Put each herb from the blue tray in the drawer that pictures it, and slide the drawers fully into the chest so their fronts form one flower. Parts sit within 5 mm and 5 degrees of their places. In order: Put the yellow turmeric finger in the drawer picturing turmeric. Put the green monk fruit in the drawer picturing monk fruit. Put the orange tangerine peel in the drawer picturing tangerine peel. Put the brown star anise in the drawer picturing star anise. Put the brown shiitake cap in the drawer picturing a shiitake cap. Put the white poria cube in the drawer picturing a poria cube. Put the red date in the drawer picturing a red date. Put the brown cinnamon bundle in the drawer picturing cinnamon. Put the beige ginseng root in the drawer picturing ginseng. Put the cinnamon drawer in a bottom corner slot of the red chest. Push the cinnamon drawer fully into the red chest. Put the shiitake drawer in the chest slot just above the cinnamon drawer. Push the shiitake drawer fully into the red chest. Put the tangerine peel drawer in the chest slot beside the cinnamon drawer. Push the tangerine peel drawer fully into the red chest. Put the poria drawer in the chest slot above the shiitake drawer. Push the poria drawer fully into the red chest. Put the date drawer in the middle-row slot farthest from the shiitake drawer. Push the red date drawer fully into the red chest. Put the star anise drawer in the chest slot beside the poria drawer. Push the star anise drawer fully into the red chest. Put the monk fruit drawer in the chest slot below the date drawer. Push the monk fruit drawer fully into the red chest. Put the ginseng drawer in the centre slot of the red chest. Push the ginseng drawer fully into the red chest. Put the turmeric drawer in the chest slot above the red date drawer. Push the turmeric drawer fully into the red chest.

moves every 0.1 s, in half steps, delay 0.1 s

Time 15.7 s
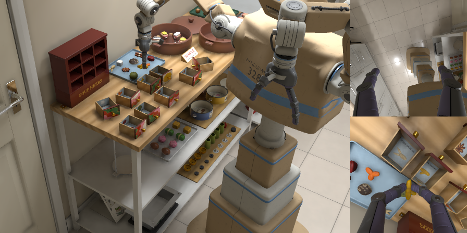C538 R472765675499600500508500400006t500489645i500511645e516661689 L574682492500600500431500572126t500575646i500426647e628624519

R518510453498468499500
R511514474498482499500
R507510489
hold
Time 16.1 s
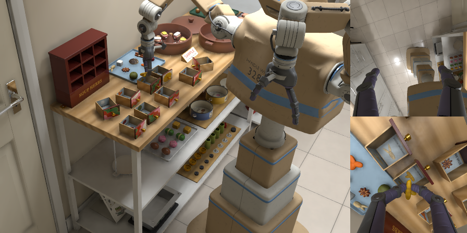C538 R476767665500600500531500405006t500489645i500511645e513662687 L574682492500600500431500572126t500575646i500426647e628624519

hold
R502496499
hold
R502498501
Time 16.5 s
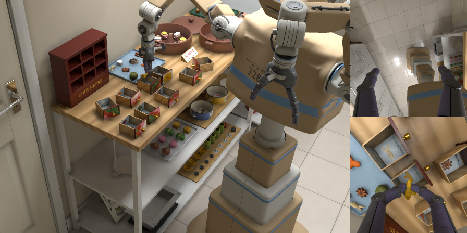C538 R476768664500600500532500405006t500489645i500511645e512662687 L574682492500600500431500572126t500575646i500426647e628624519

R504510501
R504524499
R504534499
R502538499501500498500
